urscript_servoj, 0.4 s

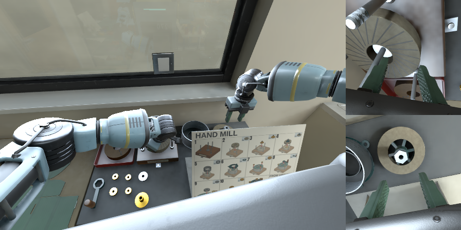R joints 111 56 -120 89 -83 70 -143, 481 -395 962, -2 -1 -100, -11 -99 1, 51. L joints 87 0 -106 77 59 -85 -41, 480 2 877, 32 27 -91, -80 60 -10, 49. Torso joints 508. Base. Head -12 45. Camera 106 -17 1435, 69 -15 -71, -21 -98 0
servoj([1.9413, 0.9764, -2.0999, 1.5547, -1.4446, 1.2270, -2.5026]) # right
rq_move(137) # right
servoj([1.5190, 0.0083, -1.8531, 1.3521, 1.0320, -1.4908, -0.7119]) # left
rq_move(141) # left
set_torso([0.508])
set_base([0.000, 0.000, 0.0000])
set_head([-0.2101, 0.7846])

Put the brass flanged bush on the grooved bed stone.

servoj([1.5141, 0.0734, -1.7507, 1.4738, 1.1248, -1.6458, -0.4235]) # left
rq_move(150) # left
set_base([0.000, 0.000, 0.0001])
set_head([-0.2084, 0.7853])
